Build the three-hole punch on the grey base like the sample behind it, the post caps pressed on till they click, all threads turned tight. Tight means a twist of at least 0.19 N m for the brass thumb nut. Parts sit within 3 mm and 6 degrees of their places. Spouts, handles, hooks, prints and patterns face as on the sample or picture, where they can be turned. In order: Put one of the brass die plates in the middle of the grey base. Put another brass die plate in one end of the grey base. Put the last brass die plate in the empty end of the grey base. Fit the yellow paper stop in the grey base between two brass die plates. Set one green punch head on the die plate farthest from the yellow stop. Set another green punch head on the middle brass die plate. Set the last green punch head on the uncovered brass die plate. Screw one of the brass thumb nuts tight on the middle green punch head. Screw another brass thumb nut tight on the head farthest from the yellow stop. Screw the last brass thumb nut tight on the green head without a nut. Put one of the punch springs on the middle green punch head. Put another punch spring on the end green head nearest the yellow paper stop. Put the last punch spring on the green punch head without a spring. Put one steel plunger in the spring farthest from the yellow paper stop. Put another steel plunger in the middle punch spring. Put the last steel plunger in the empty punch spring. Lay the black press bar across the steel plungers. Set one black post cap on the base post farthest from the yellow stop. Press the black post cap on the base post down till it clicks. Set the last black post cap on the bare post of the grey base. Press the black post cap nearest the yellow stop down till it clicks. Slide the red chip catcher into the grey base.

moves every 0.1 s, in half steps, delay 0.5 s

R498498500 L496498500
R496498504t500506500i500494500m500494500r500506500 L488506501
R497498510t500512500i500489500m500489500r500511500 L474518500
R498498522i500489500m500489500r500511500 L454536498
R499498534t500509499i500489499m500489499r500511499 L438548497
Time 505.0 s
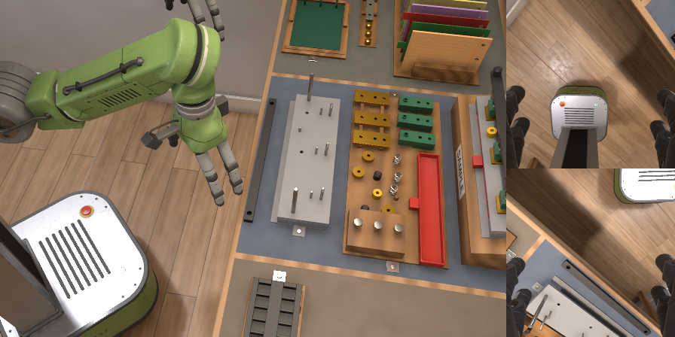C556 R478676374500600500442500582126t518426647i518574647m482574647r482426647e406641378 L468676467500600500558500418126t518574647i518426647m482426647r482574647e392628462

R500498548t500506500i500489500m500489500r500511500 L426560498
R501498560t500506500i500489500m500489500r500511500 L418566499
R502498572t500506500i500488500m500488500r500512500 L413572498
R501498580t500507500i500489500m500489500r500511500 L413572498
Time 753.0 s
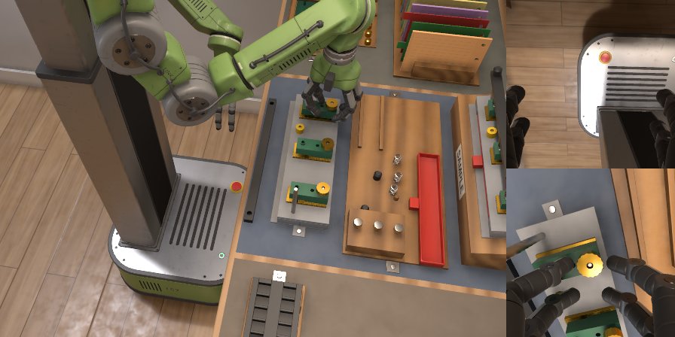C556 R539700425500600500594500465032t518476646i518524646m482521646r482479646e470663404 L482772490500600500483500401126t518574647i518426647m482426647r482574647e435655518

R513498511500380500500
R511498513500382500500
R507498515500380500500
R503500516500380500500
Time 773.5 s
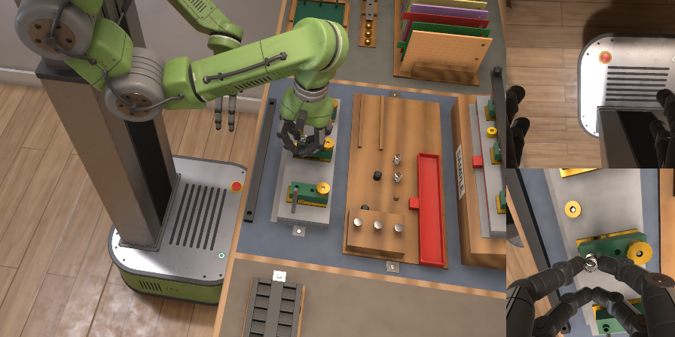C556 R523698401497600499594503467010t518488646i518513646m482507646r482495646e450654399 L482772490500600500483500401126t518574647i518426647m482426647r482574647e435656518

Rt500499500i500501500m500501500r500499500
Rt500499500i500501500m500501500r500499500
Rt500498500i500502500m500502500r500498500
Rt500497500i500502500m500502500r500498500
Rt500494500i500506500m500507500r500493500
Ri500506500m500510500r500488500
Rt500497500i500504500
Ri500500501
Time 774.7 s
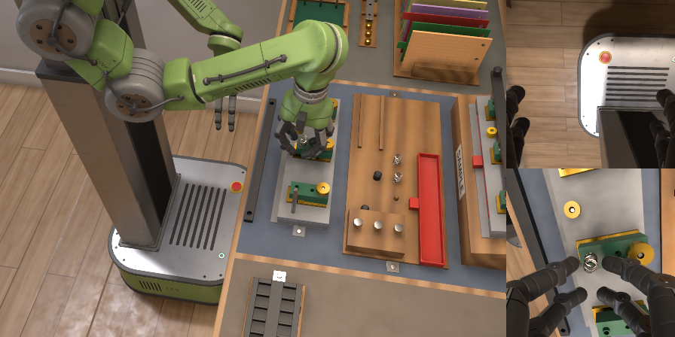C556 R523698401497600499594503467024t518480647i518521646m482517646r482484647e450654399 L482772490500600500483500401126t518574647i518426647m482426647r482574647e435656518

R535468489496500500500
R563482480492500501500e564480500
R586498474490500503500e584484501
R600512471488500503500e600492499
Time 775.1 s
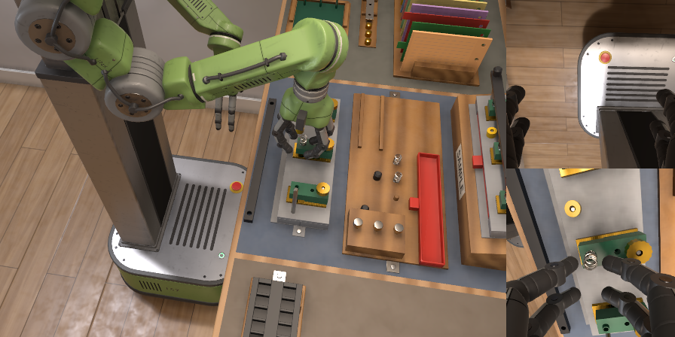C556 R523696400497600500594503467023t518480647i518519646m482519647r482481647e451653399 L482772490500600500483500401126t518574647i518426647m482426647r482574647e435656518

R604522469488500501500e600496499
R604528469488500501500
R602530469488500499500
R594530472488500499500
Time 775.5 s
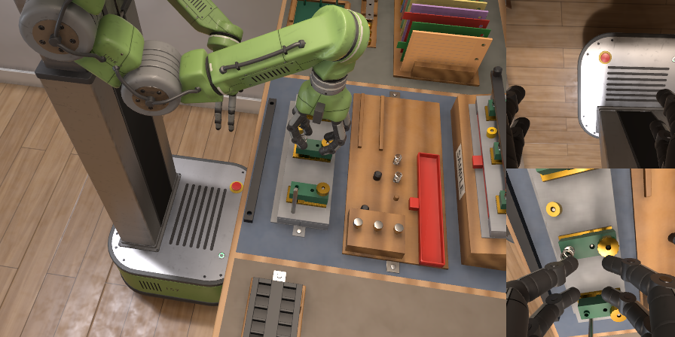C556 R534692397496600495594502466023t518480647i518519646m482519647r482480647e463649399 L482772490500600500483500401126t518574647i518426647m482426647r482574647e435655518

R584528475490500499500
R565522480492500499500
R545518486
R522514494
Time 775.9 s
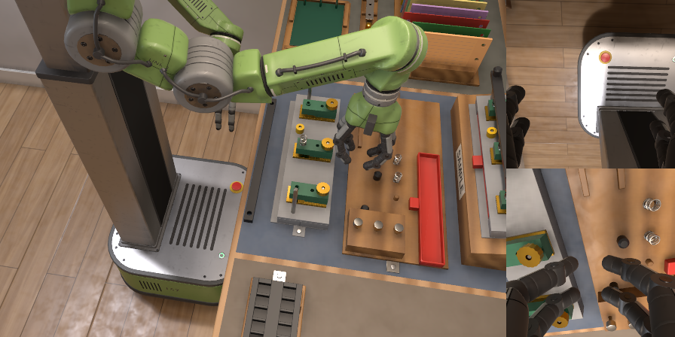C556 R556697391493599487594502466023t518480647i518519646m482519647r482480647e484648399 L482772490500600500483500401126t518574647i518426647m482426647r482574647e435656519

R506508497
R498504500
hold
R498500500
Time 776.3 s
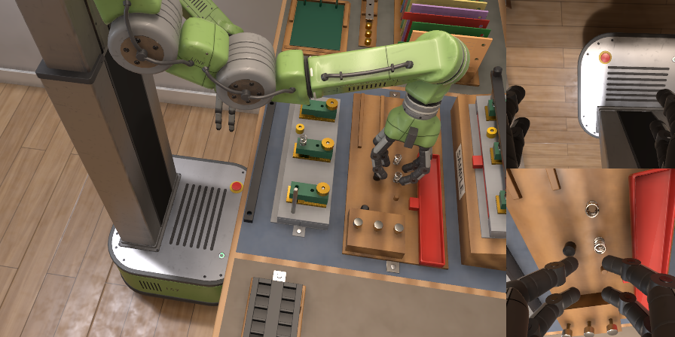C556 R570702386492598481594501466023t518480647i518519646m482519647r482480647e498646399 L482772490500600500483500401126t518574647i518426647m482426647r482574647e435656518

hold
R498500500498500500500
R498508500
R496518500498498500500
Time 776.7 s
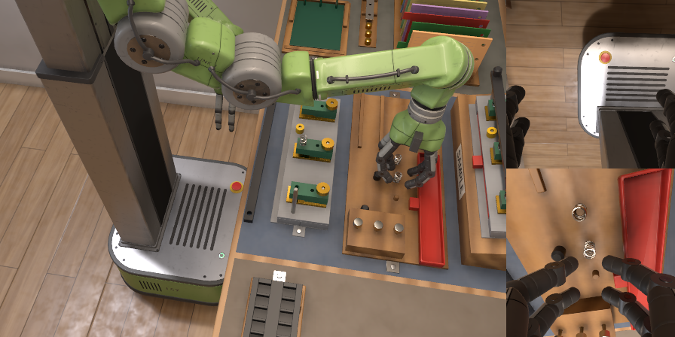C556 R571704386493598481594500466023t518480647i518519646m482519647r482480647e498646399 L482772490500600500483500401126t518574647i518426647m482426647r482574647e435656518

R496520500
R498518500
R498516500
R498514498
R498508498
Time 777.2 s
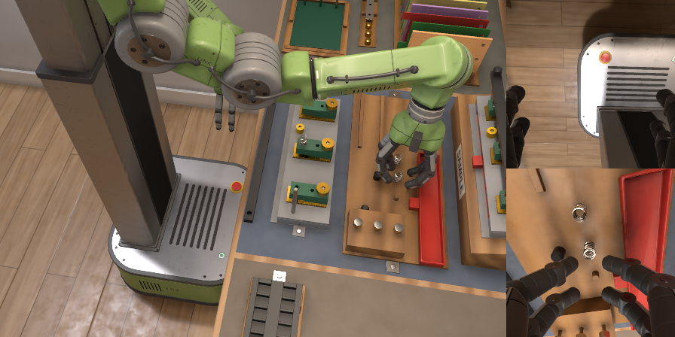C556 R571705386493598480594500466023t518480647i518519646m482519647r482480647e498647399 L482772490500600500483500401126t518574647i518426647m482426647r482574647e435656518

hold
hold
hold
hold
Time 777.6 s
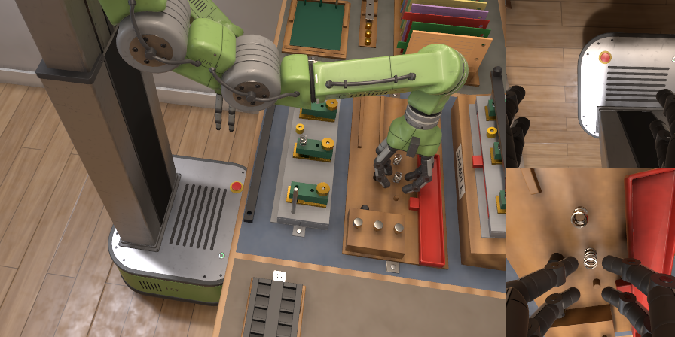C556 R571709386493598480594500467023t518480647i518519646m482519647r482480647e498648399 L482772490500600500483500401126t518574647i518426647m482426647r482574647e435656518

Rt500503500i500498500m500497500r500503500
Rt500505500i500496500m500495500r500505500
Rt500505500i500496500r500505500
Rt500505500i500496500m500495500r500505500
Rt500505500i500496500m500495500r500505500
Rt500505500i500496500m500495500r500505500
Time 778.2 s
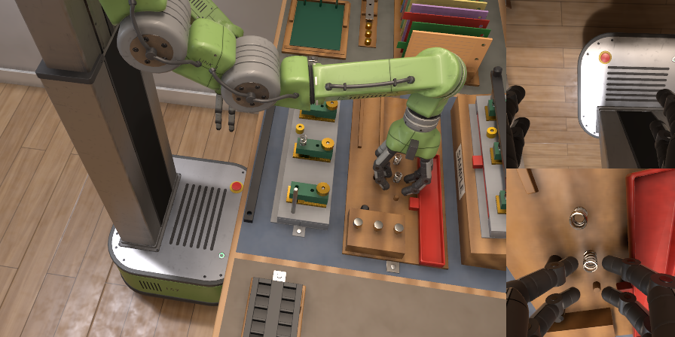C556 R571710386493598480594500467022t518481647i518519646m482519647r482481647e498648399 L482772490500600500483500401126t518574647i518426647m482426647r482574647e435656518

Rt500500499i500495500m500495500r500505500
Rt500499499i500501500m500495500r500506500
Ri500501500m500495500r500506500
Rt500502499i500498499m500499499r500501499
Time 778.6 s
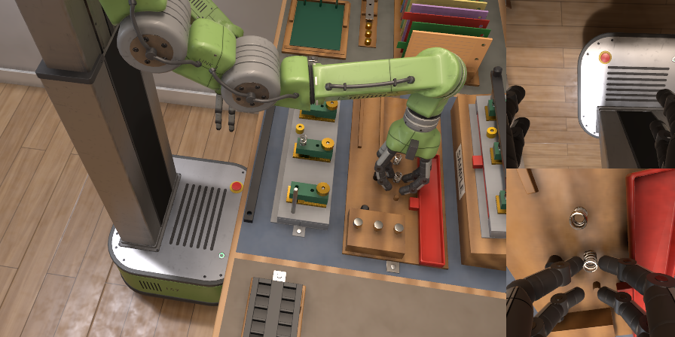C556 R571710386493598480594500467012t518487647i518515646m482513647r482487647e498648399 L482772490500600500483500401126t518574647i518426647m482426647r482574647e435656518

Rt500505498i500492497m500495497r500505497
Rt500508497i500487495m500491495r500509495
R498496500i500488496
R498486502
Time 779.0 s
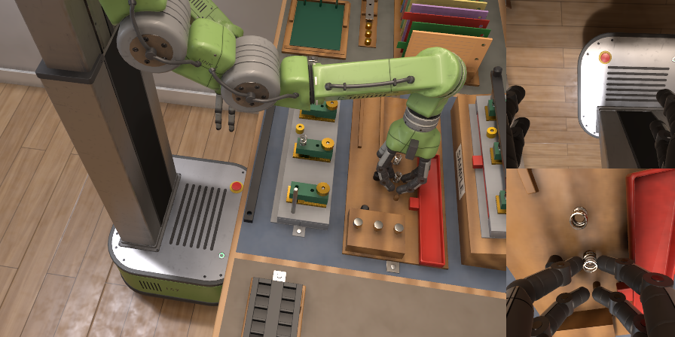C556 R571710386493598480594500467013t518486647i518515647m482508647r482493647e498648399 L482772490500600500483500401126t518574647i518426647m482426647r482574647e435656518

R494476505i500490497
R479470516
R465470531i500490496
R448468549
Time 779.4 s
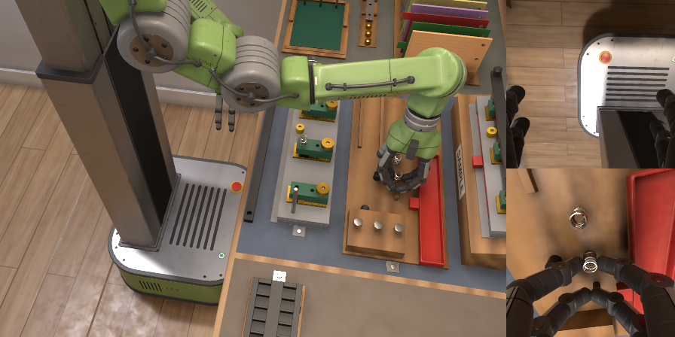C556 R571710386493598480594500467009t518487646i518512646m482506645r482494646e498648399 L482772490500600500483500401126t518574647i518426647m482426647r482574647e435656518

R435466562
R428466569
R426470571
R426472571
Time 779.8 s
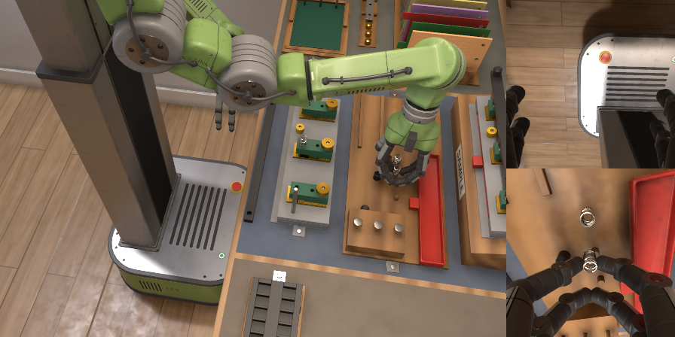C556 R567704389494598480594499467009t518487646i518513647m482506645r482494646e494648400 L482772490500600500483500401126t518574647i518426647m482426647r482574647e435656518

R426474571
R424476573
R424480571500502502500
R428486567
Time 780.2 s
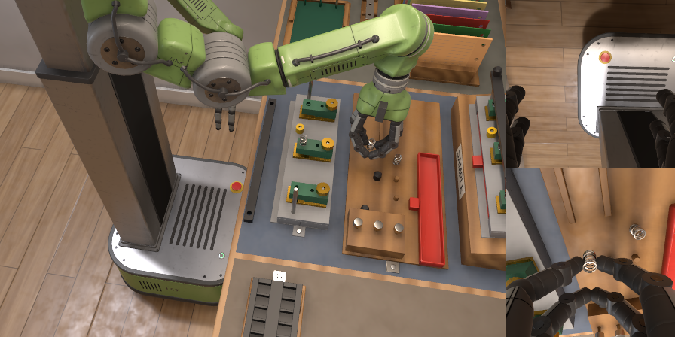C556 R553698403494598480594499467009t518487646i518512647m482506645r482494646e482650403 L482772490500600500483500401126t518574647i518426647m482426647r482574647e435656518

R437492560
R454504544
R470512529502500502500
R485516513
